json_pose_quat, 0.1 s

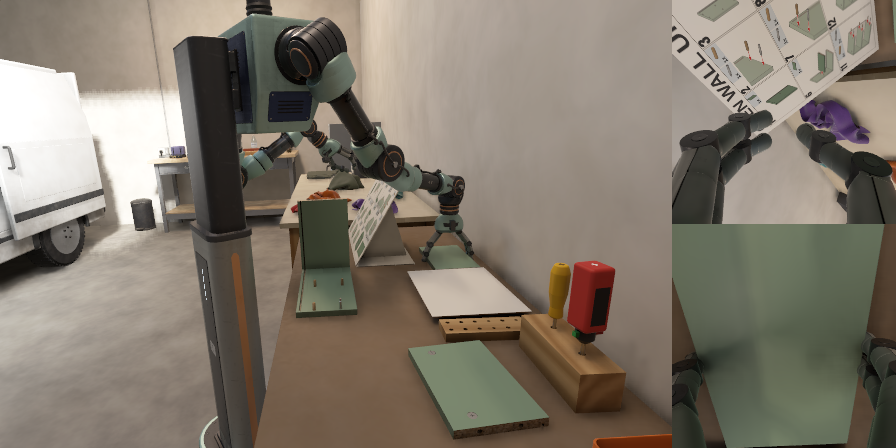R 566 -186 13, 1 -1 -100, 85 -53 1, 126, tips 0 -78 143, 12 70 146, -12 70 146. L 484 238 285, 73 -12 -68, -32 82 -48, 21, tips 0 20 145, 12 -18 147, -12 -18 147. Base. Camera -398 -1000 458, 53 81 -25, 83 -56 -4
{"right": {"position": [0.566, -0.186, 0.013], "rotation": [0.004, 0.876, 0.483, 0.001], "gripper": 0.126, "thumb": [0.000, -0.078, 0.143], "index": [0.012, 0.070, 0.146], "middle": [-0.012, 0.070, 0.146]}, "left": {"position": [0.484, 0.238, 0.285], "rotation": [0.365, -0.251, 0.880, -0.170], "gripper": 0.021, "thumb": [0.000, 0.020, 0.145], "index": [0.012, -0.018, 0.147], "middle": [-0.012, -0.018, 0.147]}, "base": [0.000, 0.000, 0.000]}

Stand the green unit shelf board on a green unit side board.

{"right": {"position": [0.565, -0.185, 0.016], "rotation": [0.004, 0.876, 0.483, 0.000], "gripper": 0.116, "thumb": [0.000, -0.037, 0.151], "index": [0.012, 0.039, 0.150], "middle": [-0.012, 0.038, 0.150]}, "left": {"gripper": 0.022, "index": [0.012, -0.019, 0.147], "middle": [-0.012, -0.019, 0.147]}}
